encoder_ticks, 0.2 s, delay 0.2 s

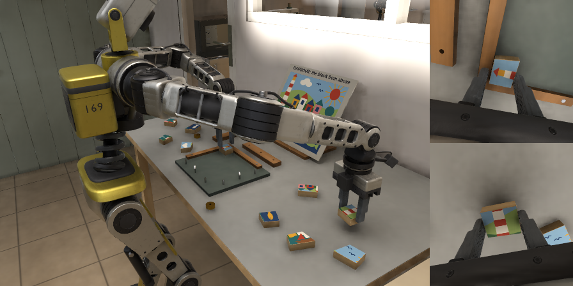R joints 90 71 -111 72 -83 71 5, 434 -522 55, 0 0 -100, -10 -99 0, 50. L joints 85 18 -104 101 82 -76 -4, 385 23 51, 1 0 -100, -100 -2 -1, 40. Torso joints 430. Base. Camera -198 -1014 601, 42 81 -42, 88 -48 -5
3078,2861,784,2866,1102,2850,2106,50,3016,2257,863,3200,2978,1187,1999,40,430,0,0,2048

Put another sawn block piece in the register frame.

3162,2882,742,3134,1032,2874,2347,48,3044,2364,887,3143,3030,1169,1968,63,431,0,0,2048
